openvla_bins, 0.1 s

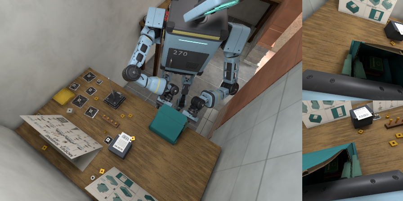R 48 101 1107, -48 86 17, -82 -51 25, 2. L 215 195 1067, -47 87 15, -84 -49 22, 8. Base. Camera 1116, 6 -50 -86

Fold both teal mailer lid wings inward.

128 128 128 128 128 128 0 128 128 128 128 128 128 48 128 128 128
